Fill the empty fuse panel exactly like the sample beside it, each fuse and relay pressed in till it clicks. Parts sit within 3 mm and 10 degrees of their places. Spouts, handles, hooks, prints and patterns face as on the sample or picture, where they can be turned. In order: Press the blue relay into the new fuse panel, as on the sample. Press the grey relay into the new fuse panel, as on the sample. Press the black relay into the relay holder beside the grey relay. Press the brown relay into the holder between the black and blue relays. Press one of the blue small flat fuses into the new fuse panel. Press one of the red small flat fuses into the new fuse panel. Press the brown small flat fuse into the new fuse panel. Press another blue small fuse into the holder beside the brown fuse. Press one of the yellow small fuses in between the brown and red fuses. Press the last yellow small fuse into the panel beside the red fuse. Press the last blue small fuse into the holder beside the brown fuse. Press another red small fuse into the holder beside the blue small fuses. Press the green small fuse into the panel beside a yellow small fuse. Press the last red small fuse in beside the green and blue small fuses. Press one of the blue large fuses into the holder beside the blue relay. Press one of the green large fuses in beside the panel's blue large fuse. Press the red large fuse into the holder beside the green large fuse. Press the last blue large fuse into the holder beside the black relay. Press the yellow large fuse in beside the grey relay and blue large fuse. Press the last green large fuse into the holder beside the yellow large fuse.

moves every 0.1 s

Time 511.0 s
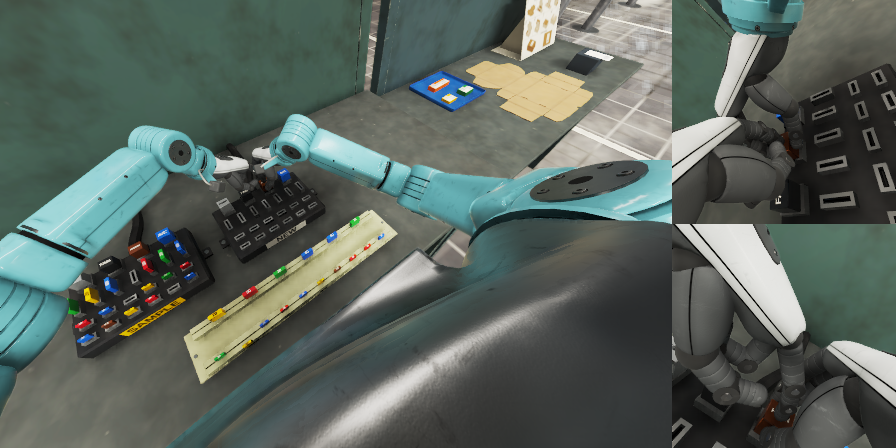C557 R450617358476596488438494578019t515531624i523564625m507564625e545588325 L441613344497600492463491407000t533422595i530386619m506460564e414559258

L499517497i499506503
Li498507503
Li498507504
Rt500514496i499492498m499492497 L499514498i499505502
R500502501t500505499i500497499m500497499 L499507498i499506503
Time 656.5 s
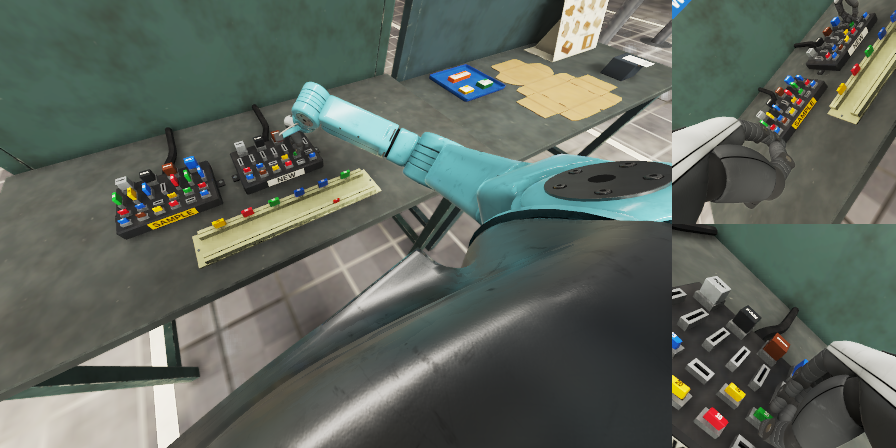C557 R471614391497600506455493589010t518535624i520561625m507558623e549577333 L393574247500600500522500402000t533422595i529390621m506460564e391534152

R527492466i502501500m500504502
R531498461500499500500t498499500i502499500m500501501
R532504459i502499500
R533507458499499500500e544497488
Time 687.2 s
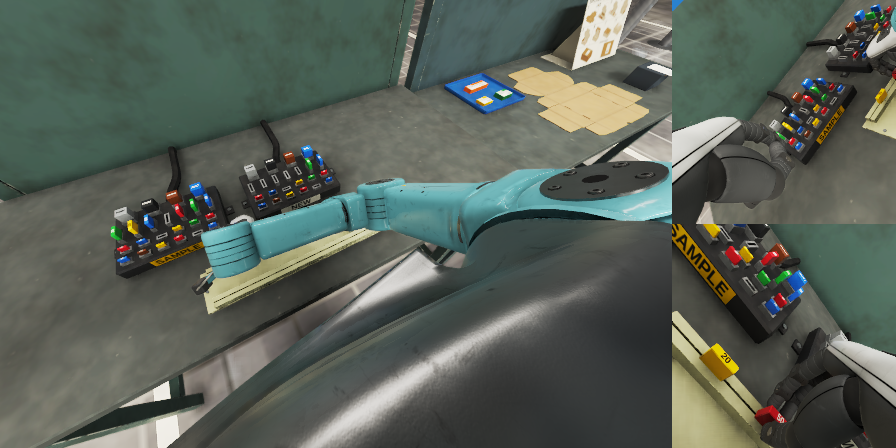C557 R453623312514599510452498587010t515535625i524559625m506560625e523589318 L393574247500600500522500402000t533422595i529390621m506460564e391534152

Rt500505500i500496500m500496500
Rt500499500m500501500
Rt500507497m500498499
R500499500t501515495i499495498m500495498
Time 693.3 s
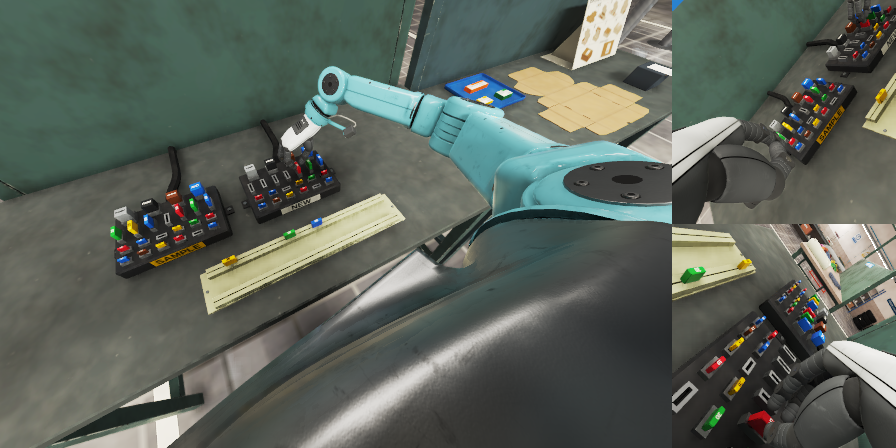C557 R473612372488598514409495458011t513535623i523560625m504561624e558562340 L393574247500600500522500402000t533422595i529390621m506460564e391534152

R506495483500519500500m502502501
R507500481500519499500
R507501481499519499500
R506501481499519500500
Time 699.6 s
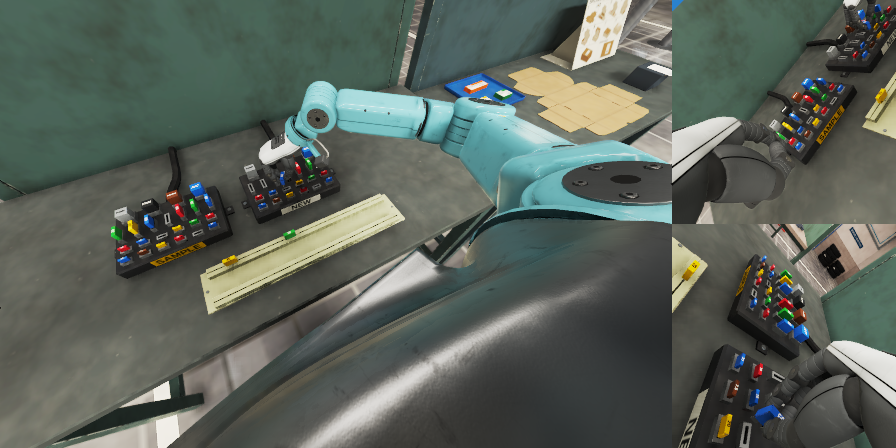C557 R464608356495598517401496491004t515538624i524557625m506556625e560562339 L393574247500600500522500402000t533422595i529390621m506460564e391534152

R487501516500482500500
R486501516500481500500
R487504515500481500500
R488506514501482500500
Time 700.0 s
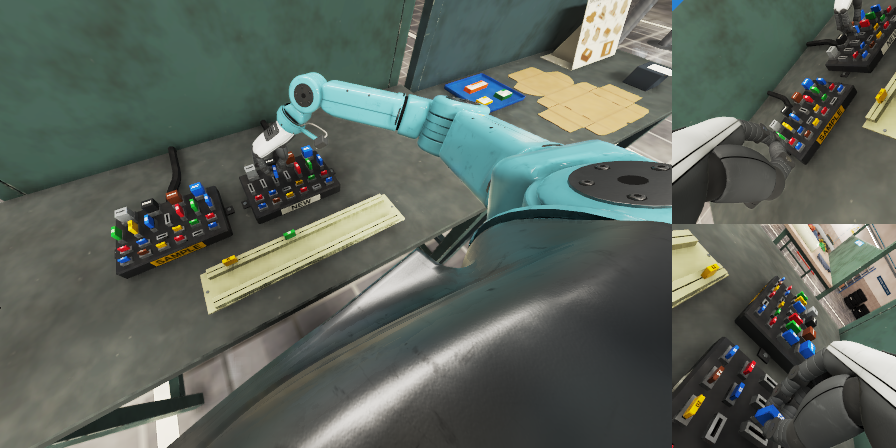C557 R458609363490599514407496464004t515538624i524557625m506556625e550562340 L393574247500600500522500402000t533422595i529390621m506460564e391534152

R492509510501487501500
R496511504500492501500
R499508501
R500503500
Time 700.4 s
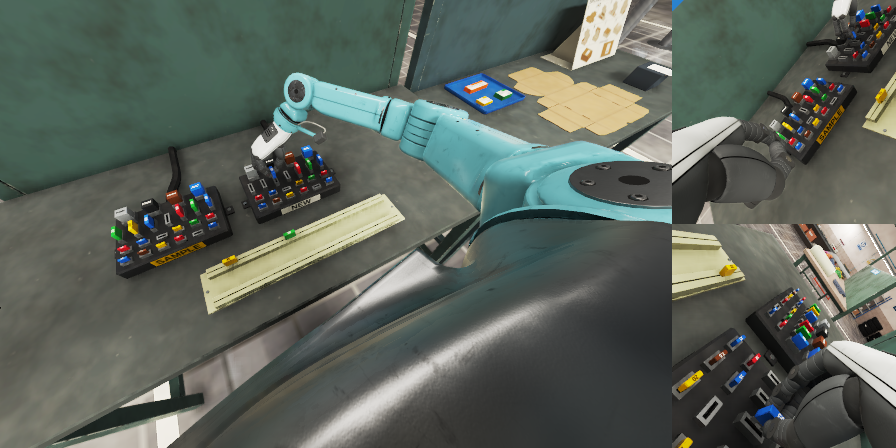C557 R455612365487598513413495452004t515538624i524557625m506556625e543564340 L393574247500600500522500402000t533422595i529390621m506460564e391534152

hold
hold
R501500500501501500500
R501501501502501500500
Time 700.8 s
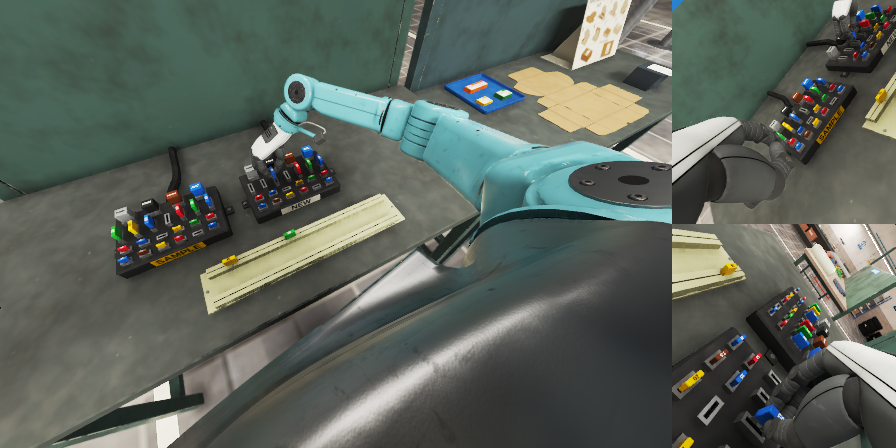C557 R456613365487598513412495452004t515538624i524557625m506556625e543564340 L393574247500600500522500402000t533422595i529390621m506460564e391534152

R501502501e503497501
R501503500
R501504500
R501506499
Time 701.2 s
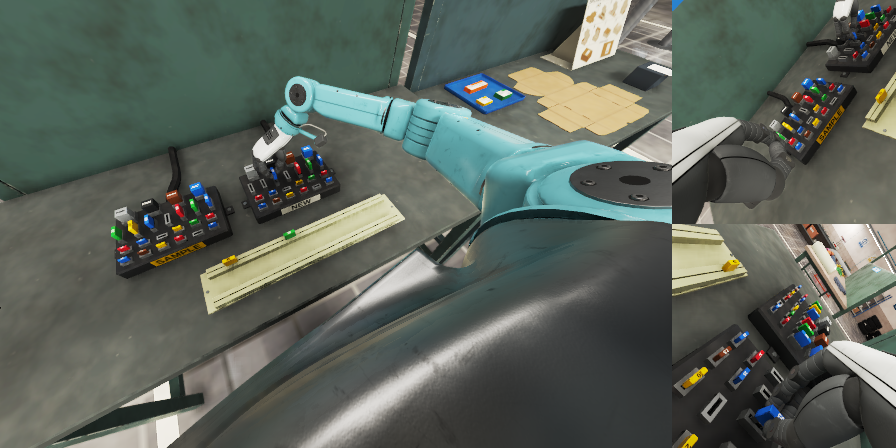C557 R456614365487598515412496452004t515538624i524557625m506556625e544564340 L393574247500600500522500402000t533422595i529390621m506460564e391534152

R501505500
hold
hold
R501508500t502521492i498490496m500490495
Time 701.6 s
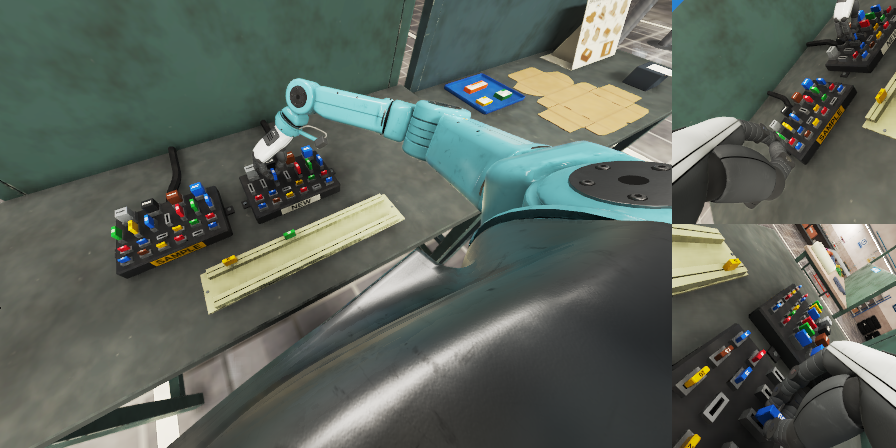C557 R456614365487598515412496452004t515538624i524557625m506556625e544564340 L393574247500600500522500402000t533422595i529390621m506460564e391534152

R502513499t504530486i497485494m499485493
R502515499t504531485i497485493m499485492
R503517500
R503517500
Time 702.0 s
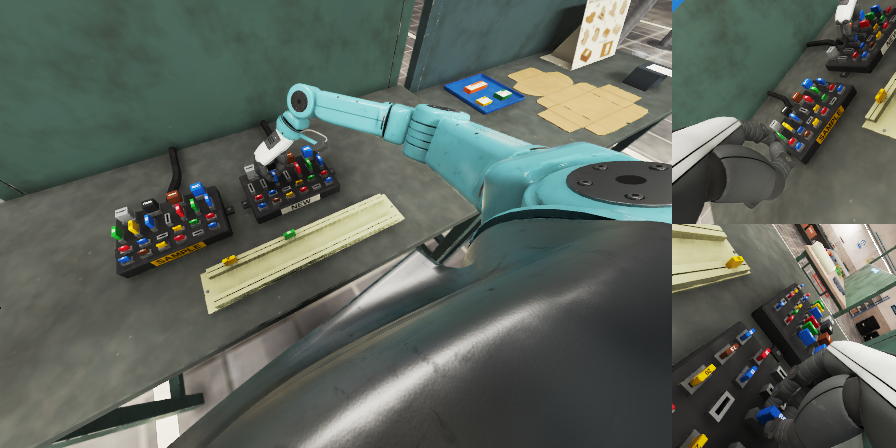C557 R456617365486598515412495452003t514538624i525555624m505556625e544565340 L393574247500600500522500402000t533422595i529390621m506460564e391535152

hold
hold
R503508500t503517494i498493498m500492497
R503504500t500499500i500499500m500499500
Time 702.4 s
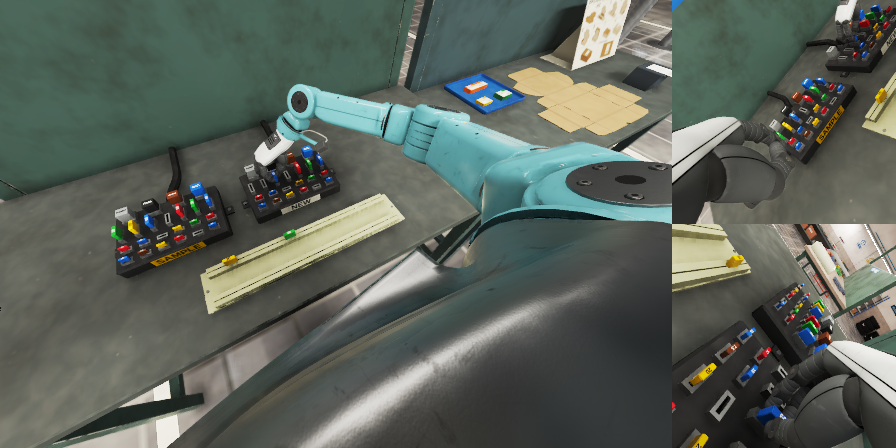C557 R456617365487598515412495452004t514538624i525556625m505557625e544565339 L393574247500600500522500402000t533422595i529390621m506460564e391534152

R503502500i500501500m500501500
R503500500t500498500
R503492500i500502499m500501499
R501484498500502499500t500497500i500502499m500502499
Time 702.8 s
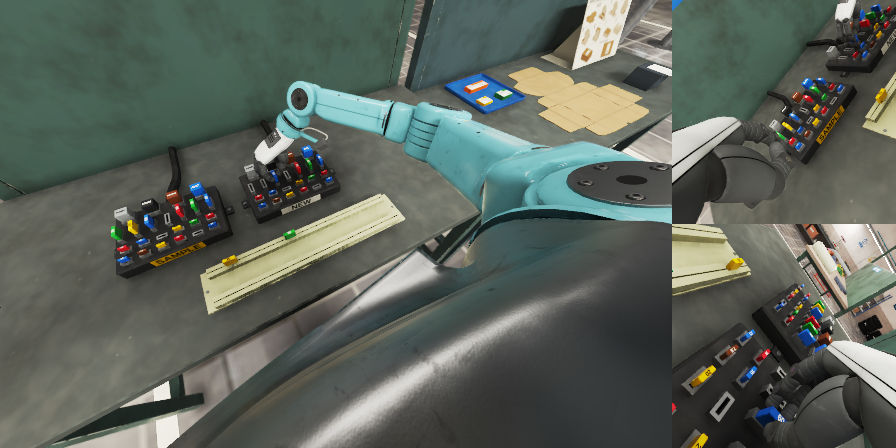C557 R457615365488598515412496453009t514536624i525559625m505560626e545565339 L393574247500600500522500402000t533422595i529390621m506460564e391534152

R498483491500508500500t501495500i500505500m500504499
R495489482500515500500t501495500i499505501m501504500
R493496476500518500500i499503501
R491499473500519500500
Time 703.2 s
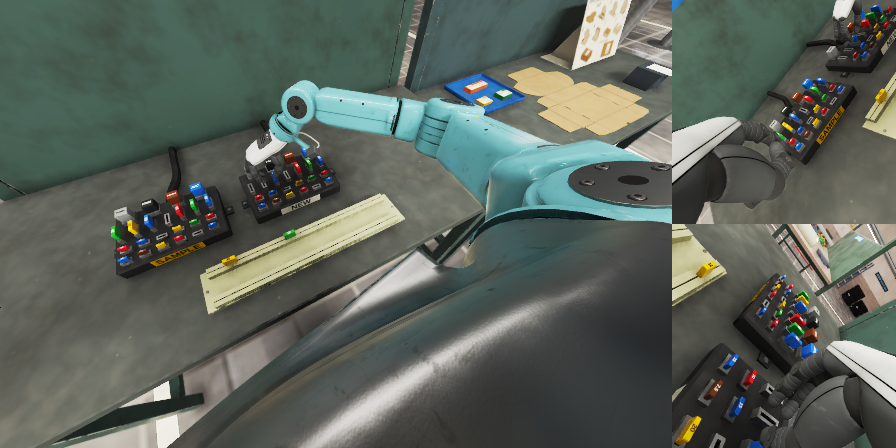C557 R455610358491598517405496469018t514531624i524564625m506563625e549563340 L393574247500600500522500402000t533422595i529390621m506460564e391534152

R491501472499520500500t501499500
R491502472499520500500
R491503473499520500500e494505498
R491503473499520500500
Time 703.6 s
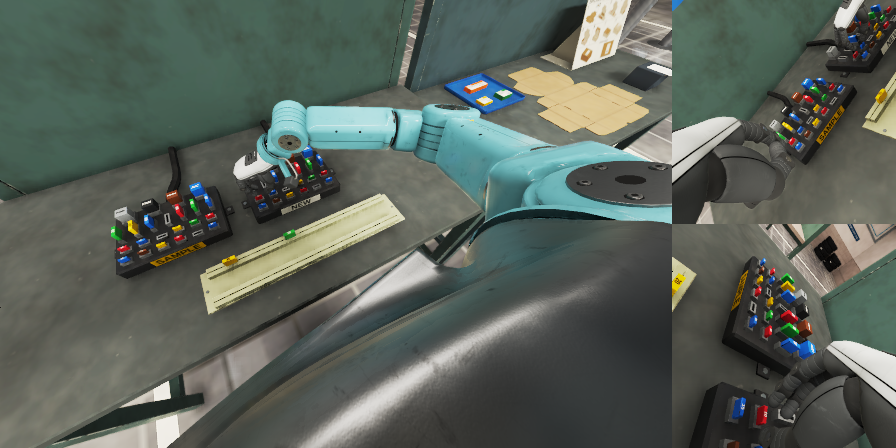C557 R451611345497598518400497502019t515530624i524564625m506564625e549565339 L393574247500600500522500402000t533422595i529390621m506460564e391534152

R491503474500520500500
R492503473500520500500
R492503474500520500500
R491504474499520500500
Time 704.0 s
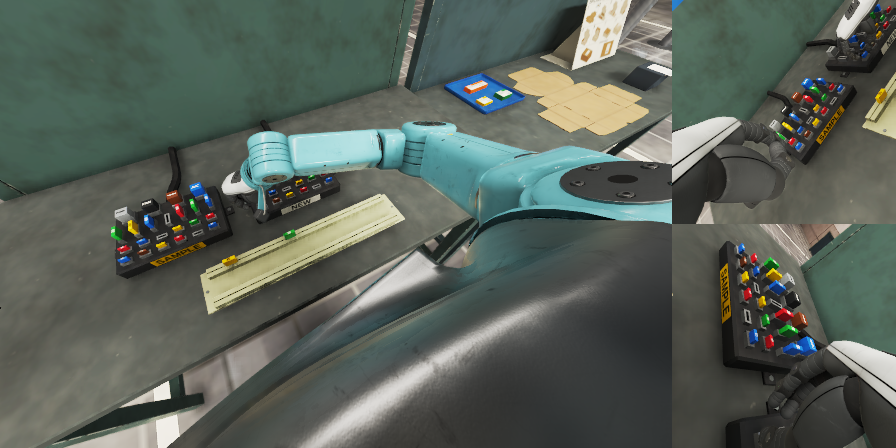C557 R448613334503598518405497531019t515530624i524564625m506564625e541571336 L393574247500600500522500402000t533422595i529390621m506460564e391534152

R491504473499520500500
R492504473500519500500
R492504474500519500500
R491505474500520500500
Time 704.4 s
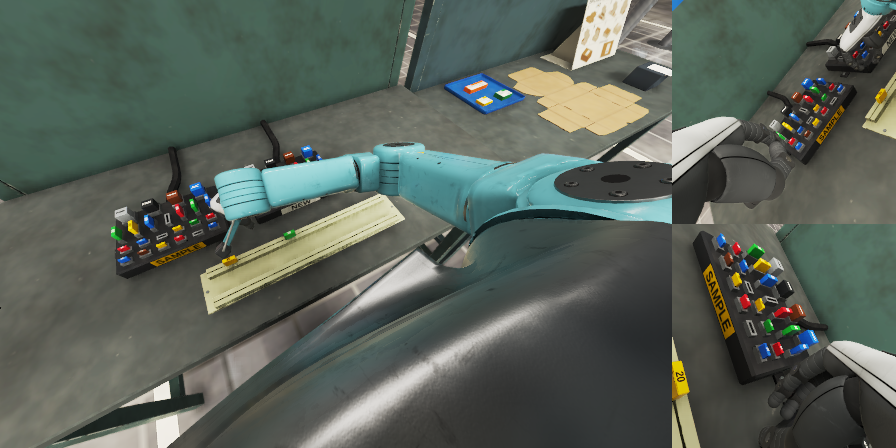C557 R444615322507598516418497558019t515530624i524564625m506564625e529577330 L393574247500600500522500402000t533422595i529390621m506460564e391534152

R491505474500520500500
R492505473500519499500
R492505474500519499500e468507477
R492505475500519500500e470506476
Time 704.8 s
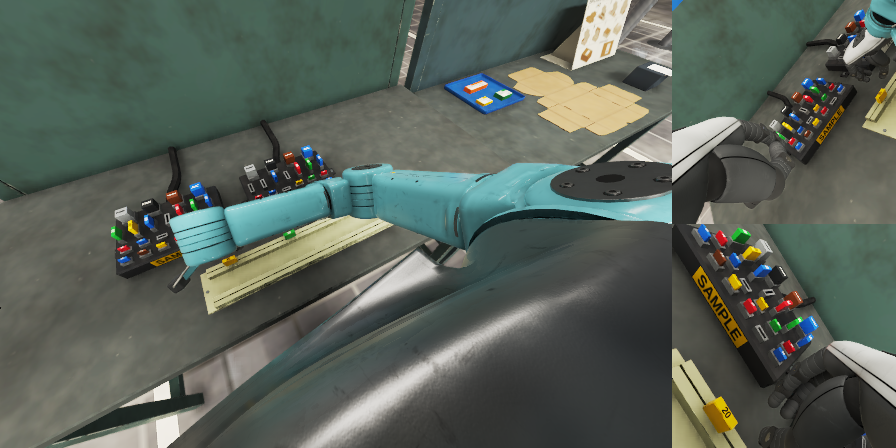C557 R441617311512598513439497579019t515530624i524564625m506564625e516582321 L393574247500600500522500402000t533422595i529390621m506460564e391534152

R493504478500516500500
R495503482500513500500
R497502490500507500500
R499501497500502500500
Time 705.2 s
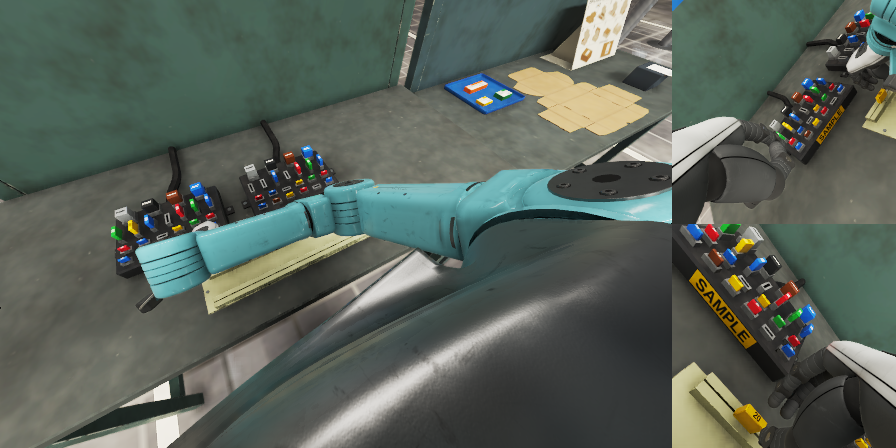C557 R439618304514598511452497587019t515530624i524564625m506564625e508584312 L393574247500600500522500402000t533422595i529390621m506460564e391534152

hold
hold
R496503498
R493507496
R494511496
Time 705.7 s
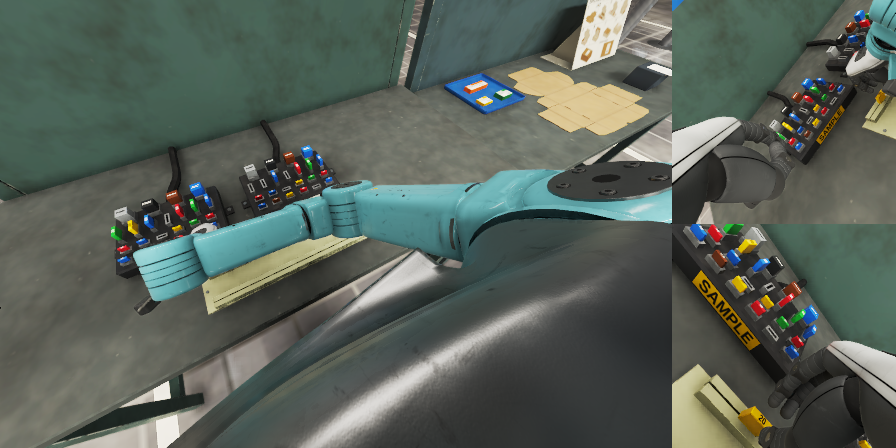C557 R438619304514598511452497587019t515530624i524564625m506564625e507584311 L393574247500600500522500402000t533422595i529390621m506460564e391534152

R497512498499500500500t500502500i500497500m501498500
R499509499t500504500i500495500m501496500
R500506500i500495500m500496500
Rt500503500i500495500m500495500
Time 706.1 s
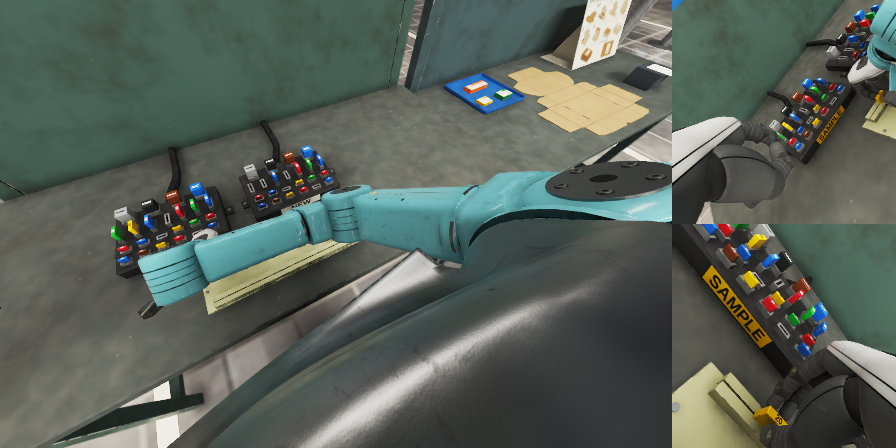C557 R437623303514598510452498587012t515533624i524559625m507560625e507585310 L393574247500600500522500402000t533422595i529390621m506460564e391534152

R500501500t500503500i500495500m500495500
Rt500503500i500495500m500495500
Rt500499500i500497500m500495500
Rt500503499i499498499m500499499
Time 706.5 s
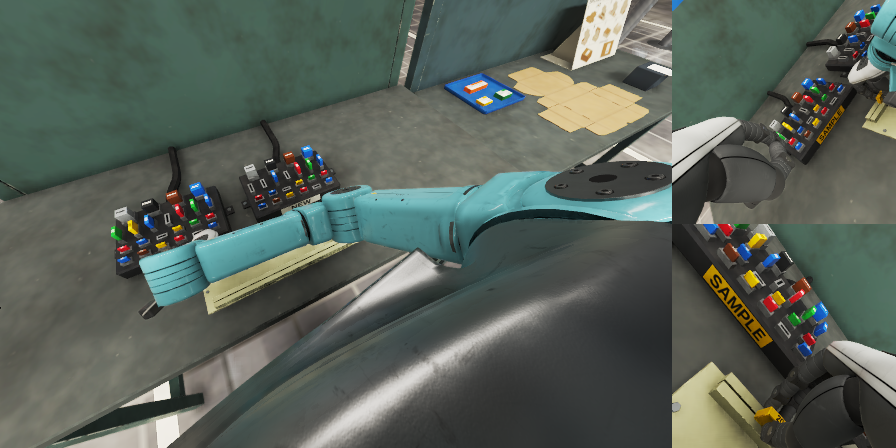C557 R437623303514599510452498587007t515534624i524555626m507556626e507586310 L393574247500600500522500402000t533422595i529390621m506460564e391534152

R500499500t501511496i498495497m499497497
R500492500500499500500t502518493i498492496m499495496
R500484501500497500500t502518494m499493497
R501481507500491500500t502516495
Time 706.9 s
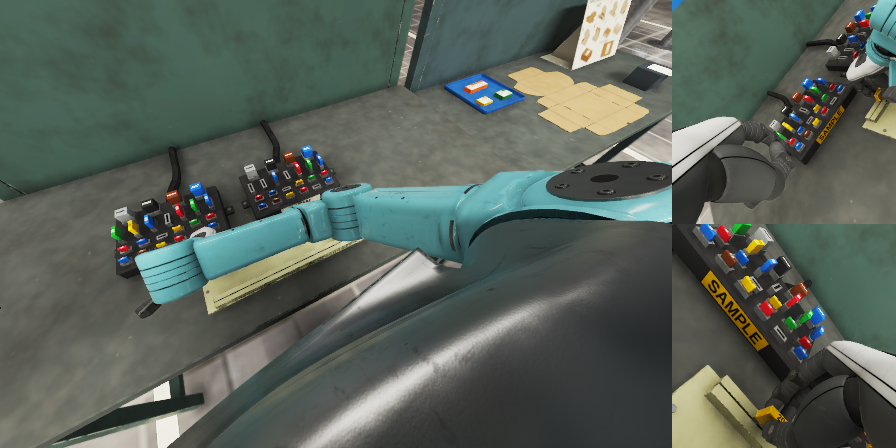C557 R437620303514599510450498586004t515536623i524555625m506556624e507585311 L393574247500600500522500402000t533422595i529390621m506460564e391534152

R503481514500485500500
R505485520500482500500e519487527
R505488523500481500500m500493496
R505491523500481500500
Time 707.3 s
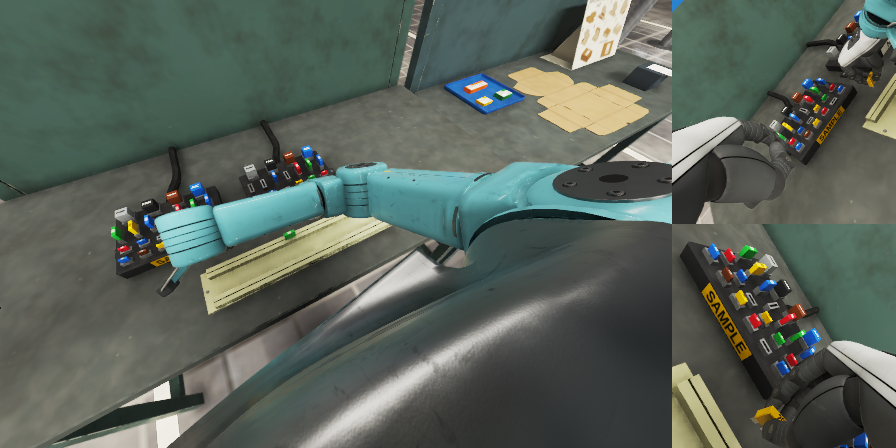C557 R438613311511598514430498571004t515537624i524555625m506556625e514580321 L393574247500600500522500402000t533422595i529390621m506460564e391534152

R505493523500482500500
R505494524500482500500
R505494525500482500500
R506495525500482501500
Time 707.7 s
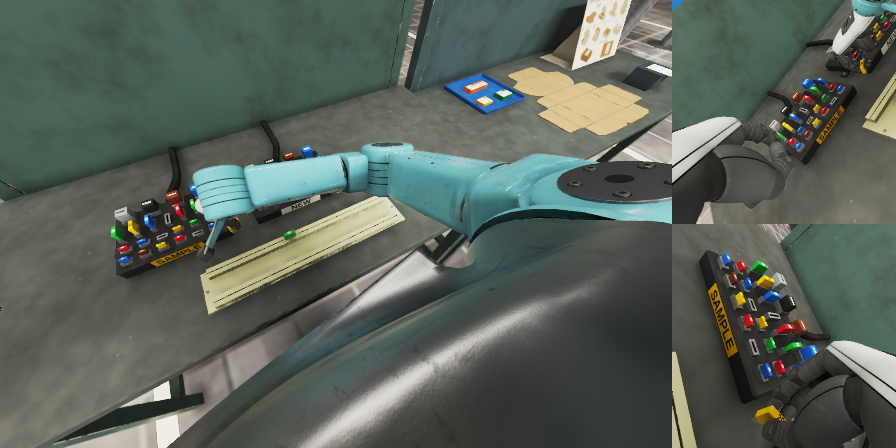C557 R440610321507598516413498549004t515537624i524555625m507556625e525576330 L393574247500600500522500402000t533422595i529390621m506460564e391534152

R506496525500482501500
R505496525500482500500
R505497525500482500500
R506498525500482500500
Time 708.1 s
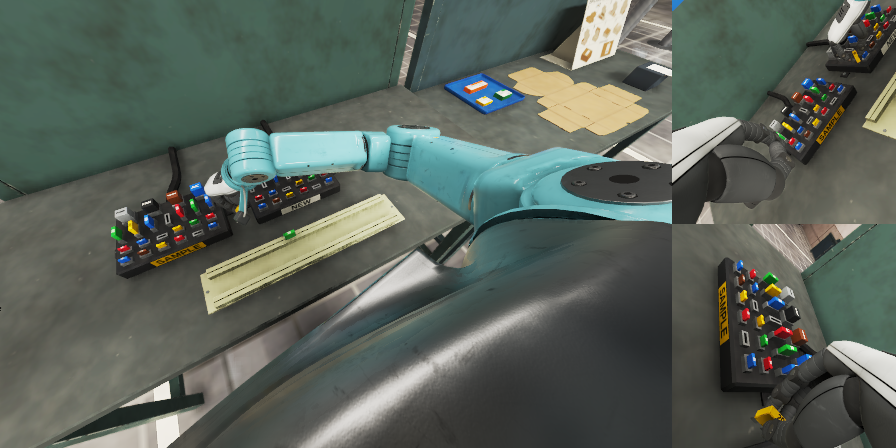C557 R442609332502598518403497524004t515537624i524555625m507556625e535571335 L393574247500600500522500402000t533422595i529390621m506460564e391534152

R506498526500482501500e518485510
R505499526500481501500
R505499526500481500500
R506500525500482500500
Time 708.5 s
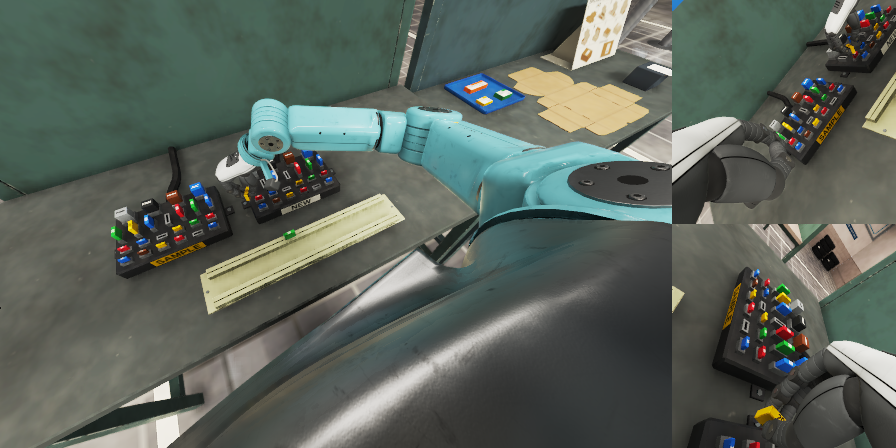C557 R444608342497598517400496500004t515537624i524555625m507556625e542565339 L393574247500600500522500402000t533422595i529390621m506460564e391534152

R506500525500482500500
R506501525500482500500
R505501526500482500500
R504504525500481500500
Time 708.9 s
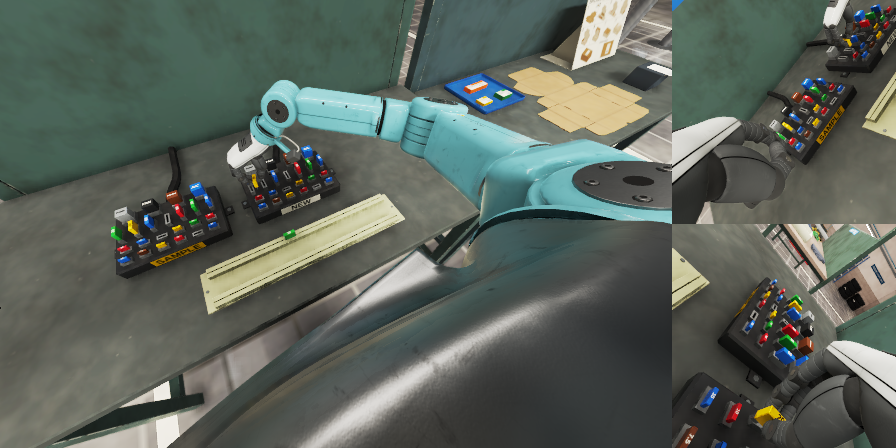C557 R447608354492598515405496471004t515537624i524555625m507556625e542562340 L393574247500600500522500402000t533422595i529390621m506460564e391534152

R504506522500482501500
R503509515500487501500
R502511507501493500500
R501508502501497500500
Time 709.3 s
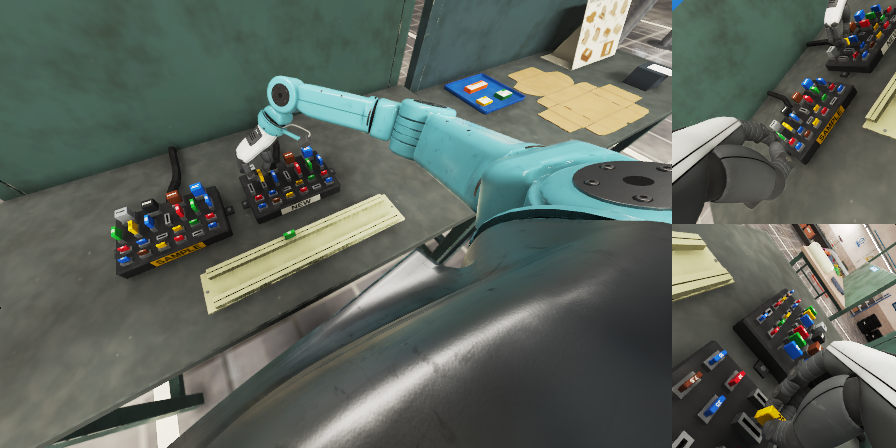C557 R448612361488598513412495453004t515537624i524555625m507556625e537563339 L393574247500600500522500402000t533422595i529390621m506460564e391534152

hold
hold
hold
R499501499501501499500
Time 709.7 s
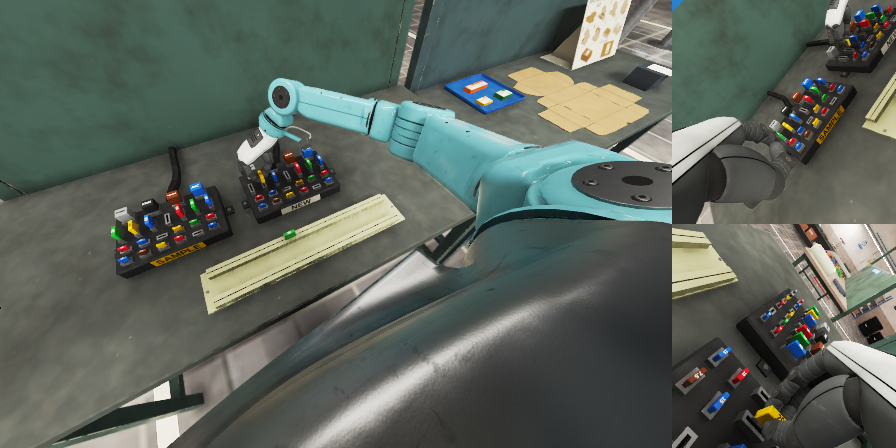C557 R448613361488598513412496452004t515537624i524555625m507556625e537564339 L393574247500600500522500402000t533422595i529390621m506460564e391534152

R498501499501501498500
R499502499501501499500
R500503500
R501506500
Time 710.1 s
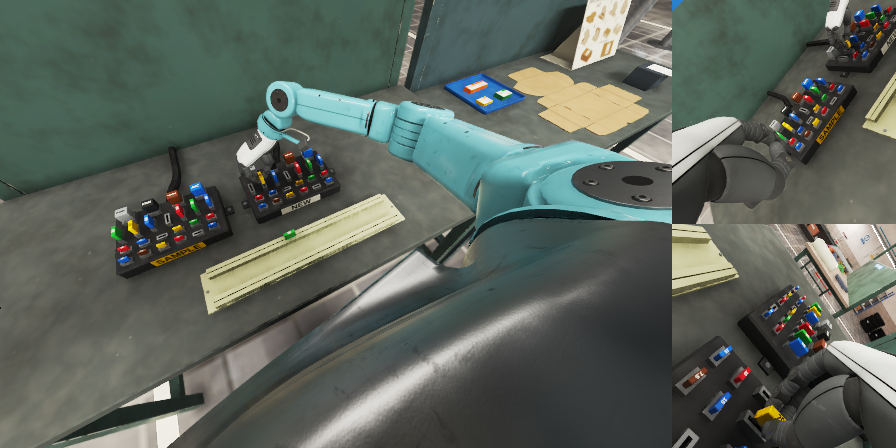C557 R447614361489598515412497453004t515537624i524555625m507556625e537564339 L393574247500600500522500402000t533422595i529390621m506460564e391534152

R501506500
hold
R501504500
hold
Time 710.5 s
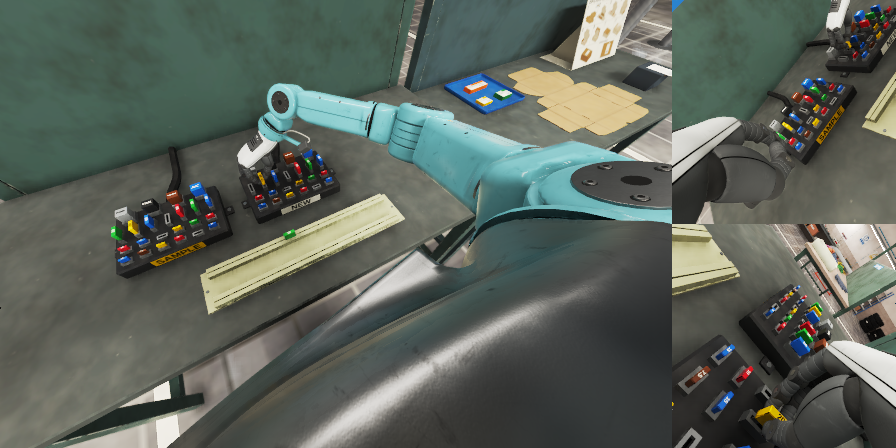C557 R447615361489598515412497453004t515537624i524555625m507556624e537564339 L393574247500600500522500402000t533422595i529390621m506460564e391534152

hold
R501508500t501519492i498490496m499492496
R502513499t503528487i497485494m499488494
R502515499t503529486m499487494
